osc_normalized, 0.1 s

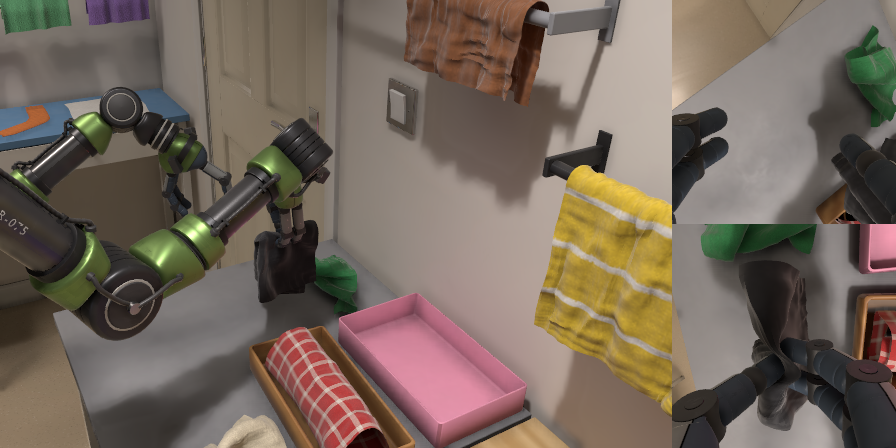R 628 32 201, 10 18 -98, 1 -98 -18, 0, tips 0 -7 145, 12 6 146, -12 5 147. L 551 217 203, 34 0 -94, 72 -64 26, 80, tips 0 49 145, 12 -48 147, -12 -48 147. Base. Camera 164 -923 796, 45 76 -47, 86 -50 2

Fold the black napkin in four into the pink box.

[-0.002, 0.006, 0.001, 0.000, 0.000, 0.000, 1.00, 0.000, 0.000, 0.000, 0.000, 0.000, 0.000, 0.000, 0.000, 0.000, -0.002, 0.006, 0.000, 0.000, 0.000, 0.000, -0.27, 0.000, 0.000, 0.000, 0.000, 0.000, 0.000, 0.000, 0.000, 0.000, 0.014, -0.033, -0.001]
